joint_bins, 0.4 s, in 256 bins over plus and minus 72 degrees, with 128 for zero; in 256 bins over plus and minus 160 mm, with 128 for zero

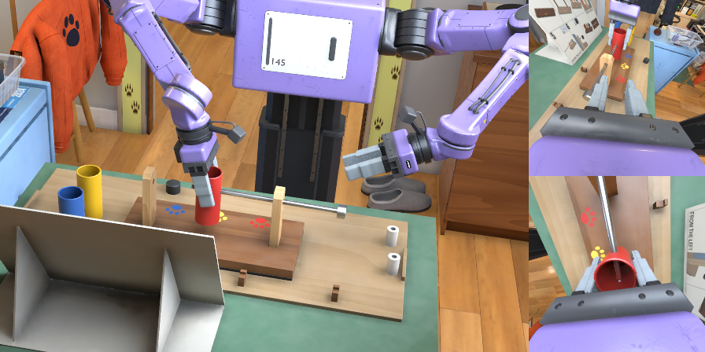R joints 122 31 47 88 -28 -71 148, 560 -137 128, 1 25 -97, 100 -5 -1, 52. L joints 131 55 33 105 24 -50 90, 518 131 201, 13 -91 -38, -99 -14 0, 32. Torso joints 768. Base. Camera 1998 94 1066, -85 -7 -52, -13 99 7

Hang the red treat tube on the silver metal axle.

127 124 129 127 129 129 130 105 128 128 128 128 128 128 128 87 128 128 128 128
